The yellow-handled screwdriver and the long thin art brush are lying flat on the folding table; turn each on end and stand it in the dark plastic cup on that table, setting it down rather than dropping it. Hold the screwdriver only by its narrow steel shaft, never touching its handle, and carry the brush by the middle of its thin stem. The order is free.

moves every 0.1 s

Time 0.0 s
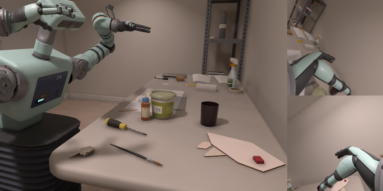C515 R443492410561519577576461449080t513490603i518589604m503590605e379552348 L498492524572514431433488427081t513510603i518411604m503411605e446516602

R499499500 L499499501
R500502500e493501500 L500503500
R502511500500500501500e485505499 L502511499500500501500e508514497
R503520499e486512498 L503520499e515526495
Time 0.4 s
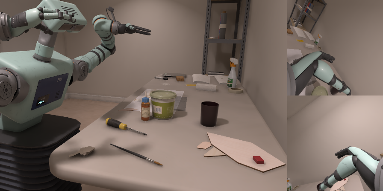C515 R444496410561520577577461449080t513490603i518589604m503590605e376554348 L498496524571514431433487427081t513510603i518411604m503411605e447518602

R503524499e491519498 L503525500e518533495
R501523500e494520499 L501523500e516531496
R497518502e498518498 L498518501e514527496
R495514502e501516498 L495514502e513525495
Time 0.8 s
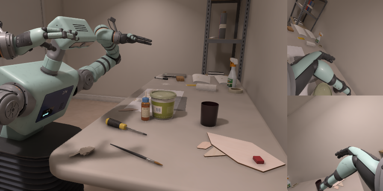C515 R445506409561520576577462449080t513490603i518589604m503590605e373562347 L500506524571515432433487427081t513510603i518411604m503411605e455532600

R494508502e503512497 L494507502500500499500e512521494
R494501502500500499500 L494500501e508511495
R496496501 L496496501500500499500
R496496501
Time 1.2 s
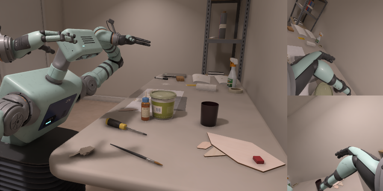C515 R443507410562520576576461449080t513490603i518589604m503590605e375565346 L498507524572514431432488427081t513510603i518411604m503411605e458538598

hold
hold
hold
Ri499500500m500494500
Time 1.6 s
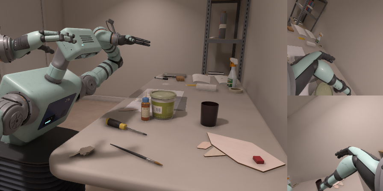C515 R443508410561520576576461449080t513490603i518589604m503590605e374565347 L498508524572514431432488427081t513510603i518411604m503411605e458538598

Ri497500500m500472495
Ri496500500m501453477
Ri496500500m502455463
Rm502474466
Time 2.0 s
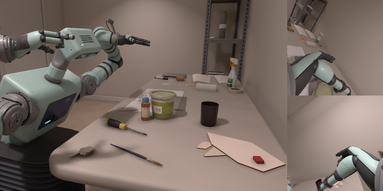C515 R443508410561520576576461449065t513490603i514589604m504545586e374565347 L498508524572514431432488427081t513510603i518411604m503411605e458538598

hold
Rm500498492
Rm500499495
Rt500502501i500497501m500500496
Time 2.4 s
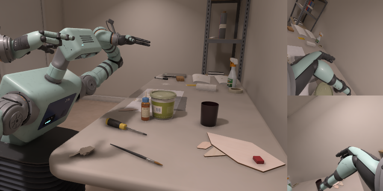C515 R443508410561520576576461449060t513489603i513588604m505537565e374565347 L498508524572514431432488427081t513510603i518411604m503411605e458538598

R499498500t500508501i500492499
R499497500t500511498i500488494
Rt500512494i500488489
Ri500490487
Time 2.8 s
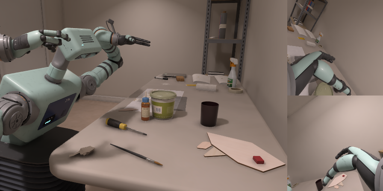C515 R443507410561520576576461449039t513503602i513573598m505537563e374564346 L498508524572514431432488427081t513510603i518411604m503411605e458538598

Ri500491491
Rt497498492i501490496
Ri501490499
Rt499499487i501495500
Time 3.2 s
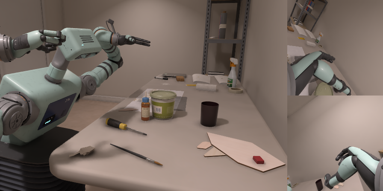C515 R443507410561520576576461449030t513507597i514561591m505537563e374564346 L498508524572514431432488427081t513510603i518411604m503411605e458538598

R498498501t499506492i500496500
R498497501t500510495i500498500
Rt501511497
Rt501507499
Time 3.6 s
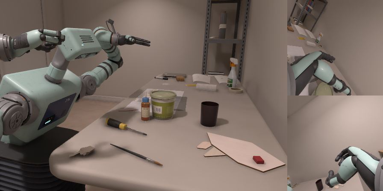C515 R443507410561520576576461449019t513516591i514559591m505537562e374564346 L498508524572514431432488427081t513510603i518411604m503411605e458538598

Rt500503499
Rt500501500
Rt500502500
R500500501t500501499i500497499m500500499
R502501500499499500500t500502500i500499500m501500500
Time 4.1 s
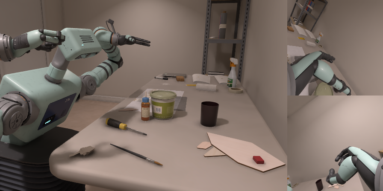C515 R443507410561520576576461449015t514519590i514558591m505537562e374564346 L498508524572514431432488427081t513510603i518411604m503411605e458538598

R505502500498498500500t500502499i500497499
R508504500496498501500t501501500i500501500m500500501e508503498
R511507501495498501500e513504498
R515509502494497502500e513504497
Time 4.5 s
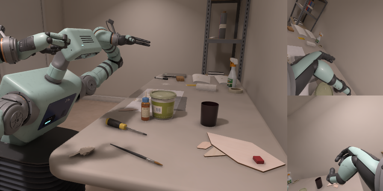C515 R447510410559524577578459453013t514521590i514557591m505537563e378565346 L498508524572514431432488427081t513510603i518411604m503411605e458538598

R517511503493496502500e517504498
R519514505491495502500e519504498
R522516507490494502500e521504498
R524518509489494502500e524502499
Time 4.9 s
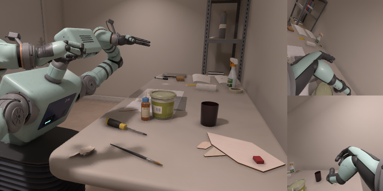C515 R456517412551536578583456465014t514521590i514558591m505537563e386567345 L498508524572514432433488427081t513510603i518411604m503411605e458538598

R525520512487493502500e525500499
R525522516485491502500e527498500
R525524518483490502500e528496501
R524526520482490501500e529493503
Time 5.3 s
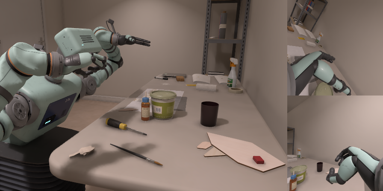C515 R466526417541552575587454484014t514521590i514558591m505537563e398565345 L498508524572514432433488427081t513510603i518411604m503411605e458538598

R523529522481489500500e528493503
R522531523480488500500e529491504
R520531522479488500500e528488505
R518532521478488500500e527486506
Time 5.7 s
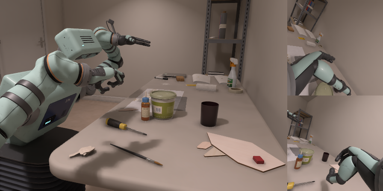C515 R478543428527576559588455518014t514521590i514558591m505537563e410561347 L498508524572514432433488427081t513510603i518411604m503411605e458538598

R515533518477488500500e525484507
R512533515477488499500e521483507
R510532512478488499500e519483507
R509531507479489499500e516483507
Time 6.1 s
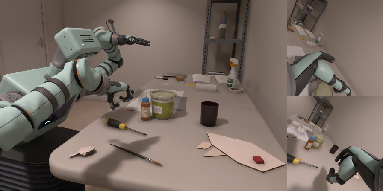C515 R484559434519592534581466548014t514521590i514558591m505537563e420553350 L498508524572514432433488427081t513510603i518411604m503411605e458538598

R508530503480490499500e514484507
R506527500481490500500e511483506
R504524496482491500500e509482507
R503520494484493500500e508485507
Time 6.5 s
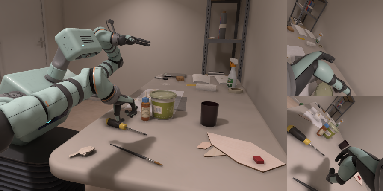C515 R487572433516598508572483568014t514521590i514558591m505537563e424545353 L498508524572514432433488427081t513510603i518411604m503411605e458538598

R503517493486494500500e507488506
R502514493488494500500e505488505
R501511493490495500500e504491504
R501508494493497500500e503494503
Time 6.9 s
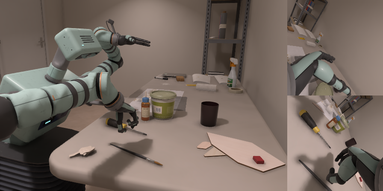C515 R489579430516598493566495575014t514521590i514558591m505537563e426539355 L498508524572514431433488427081t513510603i518411604m503411605e458538598

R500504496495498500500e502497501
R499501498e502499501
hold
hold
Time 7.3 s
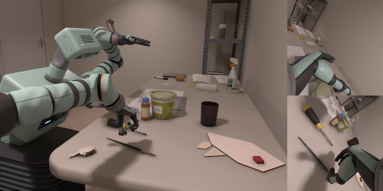C515 R489581428516598487564500577014t514521590i514558591m505537563e426538355 L498508524572514431432488427081t513510603i518411604m503411605e458538598

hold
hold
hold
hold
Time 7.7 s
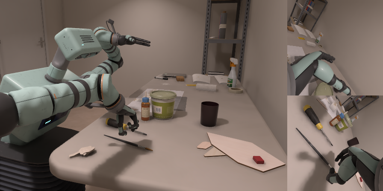C515 R489581428516598487564500577014t514521590i514558591m505537563e426538355 L498508524572514431432488427081t513510603i518411604m503411605e458538598

hold
hold
R497501503500499500500
R496504508
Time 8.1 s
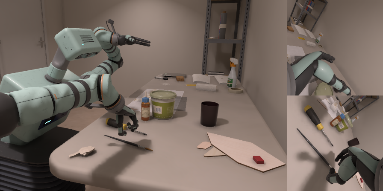C515 R488582429516598487563500578014t514521590i514558591m505537563e426538355 L498508524572514431432488427081t513510603i518411604m503411605e458538598

R494508513500498500500
R492513517500496500500
R492517517500496500500
R494518514500497500500
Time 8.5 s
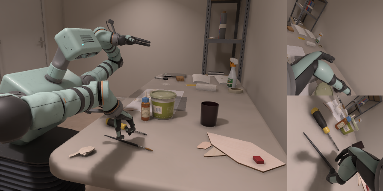C515 R486589436516598488559500580014t514521590i514558591m505537563e431540357 L498508525572514431432488427081t513510603i518411604m503411605e458538598

R497517509
R498516504
R499511501 L498498500
R499506500
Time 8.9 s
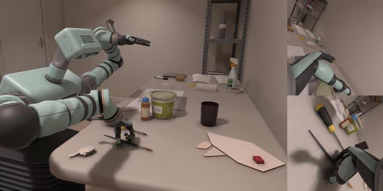C515 R486595438516598488559500581014t514521590i514558591m505537563e434544358 L498508524572514431432488427081t513510603i518411604m503411605e458538598

R499502500
Ri500501501
Rt500500501
Ri500501502
Rt500502501i500499502
R499500501t500505500i500496501
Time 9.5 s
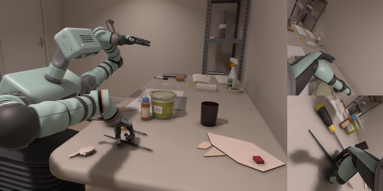C515 R486595438516598488559500581013t514521590i514558591m505537563e434545358 L498508525572514431432488427081t513510603i518411604m503411605e458538598

R500501501
R500501501i500496501
Ri500496501
Rt500501500i500496501
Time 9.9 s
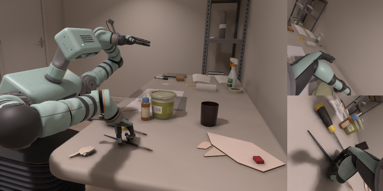C515 R486595439516598488559500581006t514526590i515553591m505537563e435545358 L498508525572514431432488427081t513510603i518411604m503411605e458538598

Rt500501500i500496501
Rt500502500i500496501
Rt500503500i500496501
Ri500496501
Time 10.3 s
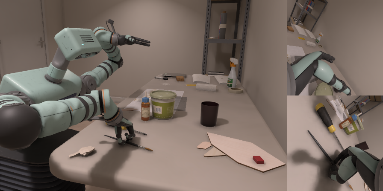C515 R486595439516598488559500581002t514528590i515548591m505537563e435545358 L498508525572514431432488427081t513510603i518411604m503411605e458538598

Rt500503500i500496501
Rt500503500i500496501
Rt500499500i500500501
Rt500502499i500499499m500500498
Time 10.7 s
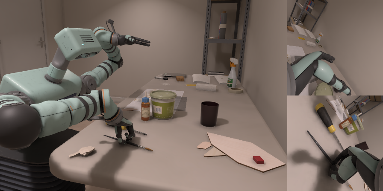C515 R486595439516598488559500581000t514529590i516546591m505537563e435545358 L498508525572514431432488427081t513510603i518411604m503411605e458538598

Rt501502499m500500497
Rt501503499i501498500
R499500499m500500497
R499498499i500497500m500500497
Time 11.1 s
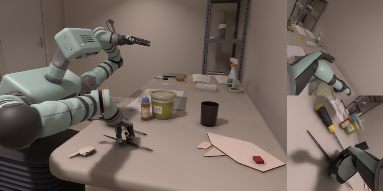C515 R486595439516598488559500581000t515530590i516546591m505537559e435545358 L498508525572514431432488427081t513510603i518411604m503411605e458538598

R499497499
R499493499
R499488500i500498499m500500498
R499483500m500500499
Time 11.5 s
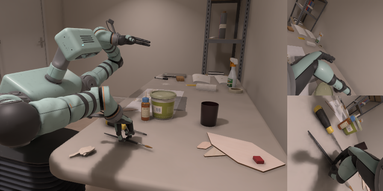C515 R486593439516598488559500581000t515530590i516546591m505537557e434543358 L498508524572514431432488427081t513510603i518411604m503411605e458538598

R499481500
R499480500
R499481500
R499486500
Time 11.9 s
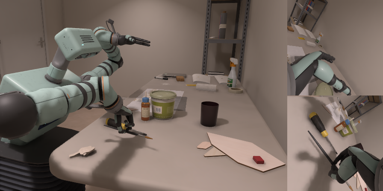C515 R486585439516598488559500581000t515530590i516546591m505537556e433539359 L498508525572514431432488427081t513510603i518411604m503411605e458538598

R499491500
hold
hold
hold
hold
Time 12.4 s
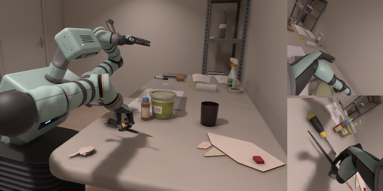C515 R486583439516598488559500581000t515530590i516546591m505537556e433538359 L498508525572514431432488427081t513510603i518411604m503411605e458538598

R500494501499499498500
R503488503498499495500
R508480506496498491500
R513473509494497488500
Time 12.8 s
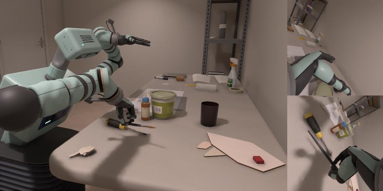C515 R489576441526595484557498582000t515530590i516546591m505537556e434536360 L498508524572514431433488427081t513510603i518411604m503411605e458538598

R520467513492497485500e516485516
R526464517491496483500e519485521
R530465520492496483500e521488523
R533468521492496483500
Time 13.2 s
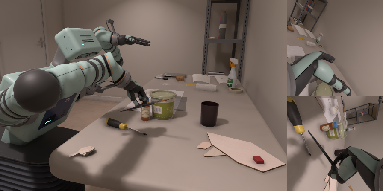C515 R503561448549583474551496586000t515530590i516546591m505537556e442529369 L498508525572514432433488427081t513510603i518411604m503411605e458538598

R535471522492496483500
R537474522493497483500i501497498
R538476522493497483500t500503499
R539479523493496484500
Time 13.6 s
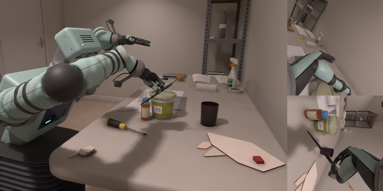C515 R518551457567567469546495588000t515530590i516546591m505537556e452527382 L498508525572514432433488427081t513510603i518411604m503411605e458538598

R539481523493496484500m500500499
R540482523492496483500
R541484523492496483500
R542487524493496483500
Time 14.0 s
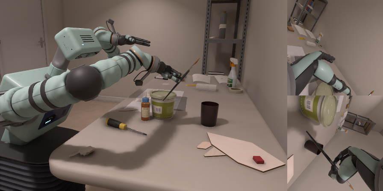C515 R540542469584543466539496592000t515530590i516546591m505537556e460530395 L498508525572514432433488427081t513510603i518411604m503411605e458538598

R543489524493496483500e515511534
R543491523492496483500
R542492523492496482500
R539495522492496482500
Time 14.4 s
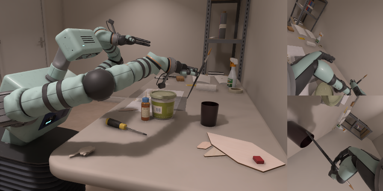C515 R560537479593517467534498594000t515530590i516546591m505537556e466534412 L498508525572514432433488427081t513510603i518411604m503411605e458538598

R533498518493496484500
R527500514494496486500
R519501510495497489500
R512502506496498492500
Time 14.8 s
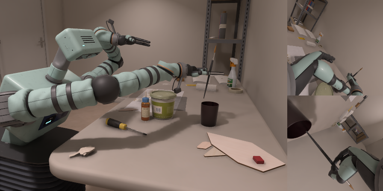C515 R571537486596496471529501596000t515530590i516546591m505537556e469541425 L498508525572514432433488427081t513510603i518411604m503411605e458538598

R507501503497499495500
R503500501499499497500t500502500
R500499500m500500501
R498499499500500499500
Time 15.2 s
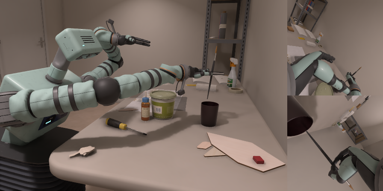C515 R573537487596492472528502596000t514529591i516546591m505537556e469543429 L498508525572514431432488427081t513510603i518411604m503411605e458538598

R498498499
Rm500500501
hold
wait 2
R497498498
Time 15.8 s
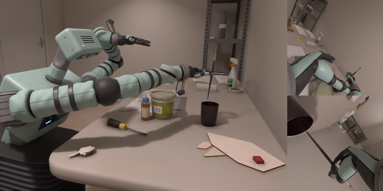C515 R573537487596492472528502596000t514529591i516546591m505537557e469543429 L498508525572514431432488427081t513510603i518411604m503411605e458538598

hold
R498498498
hold
hold
hold
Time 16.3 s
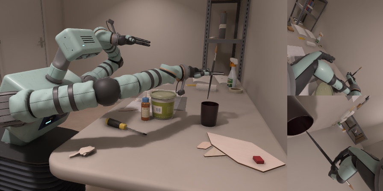C515 R573537486596492472528502596000t514529591i516546591m505537557e469543428 L498508525572514431432488427081t513510603i518411604m503411605e458538598

R499501499501500500500
R500505499502500500500
R500512500503500499500
R500518500503499499500
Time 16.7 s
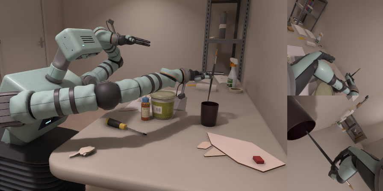C515 R574542487596492472528499596000t514529591i516546591m505537557e469547429 L498508525572514431432488427081t513510603i518411604m503411605e458538598

R498520499
R496520499
R495520499
R495521500
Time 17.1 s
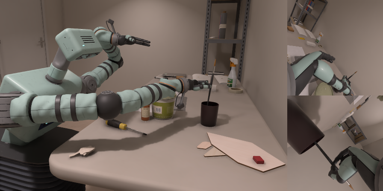C515 R573552487596492472528498596000t514529591i516546591m505537557e470554427 L498508525572514431432488427081t513510603i518411604m503411605e458538598

R496521500e500514501
R495520500
R495517499
R496515499
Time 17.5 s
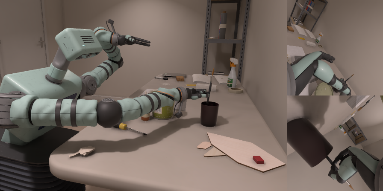C515 R572561487596492472528498596000t514529591i516546591m505537557e470561425 L498508525571514431432488427081t513510603i518411604m503411605e458538598

R497512500
R497508500
R497505499
R498502499
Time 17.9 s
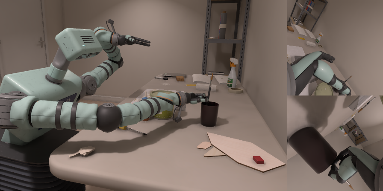C515 R571565487596492472528498596000t514529591i516546591m505537557e470564425 L498508525572514431432488427081t513510603i518411604m503411605e458538598

hold
hold
Rt501502499i500498499
Rt500501500i500499500
Rt500499500i500501500
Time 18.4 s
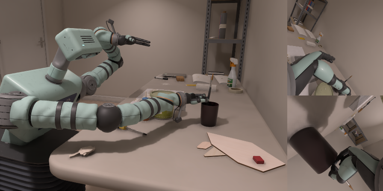C515 R572566487596492472528498596000t514529591i516546591m505537557e470564425 L498508525572514431432488427081t513510603i518411604m503411605e458538598

Rt500498500
Rt500497500i500502500
Rt500497500i500503500
Rt500494500i499508500m500500502
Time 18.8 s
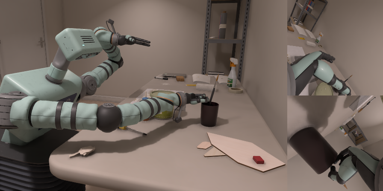C515 R572566487596492472528498596003t514527591i516548591m505537557e470564425 L498508525572514431432488427081t513510603i518411604m503411605e458538598

Rt500496500m500500504
Ri499506500m500500504
Ri499503500m500500503
R497497499m500500502
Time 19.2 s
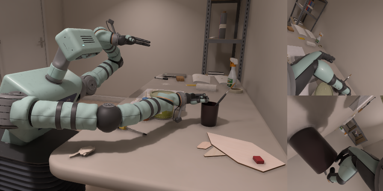C515 R572566487596492472528498596010t514523591i515555591m505537561e470564425 L498508525572514431432488427081t513510603i518411604m503411605e458538598

R494494499
R490490499
R482482497
R474476496501500501500
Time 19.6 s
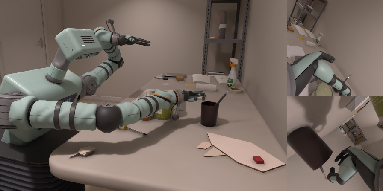C515 R569563487596492472528498596011t514523591i514556591m505537562e470563421 L498508525571514431432488427081t513510603i518411604m503411605e458538598

R470473495505500504500
R468474494510500507500
R466479492513499512500e497490477
R465485489515498515500e496491476
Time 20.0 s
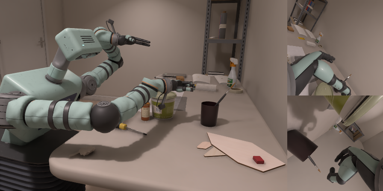C515 R555553485596503473528490596011t514523591i514556591m505537562e470558410 L498508525571514431432488427081t513510603i518411604m503411605e458538598

R463491487516499517500e495496476
R462498486515499519500
R461503485514499520500
R460507483512500521500
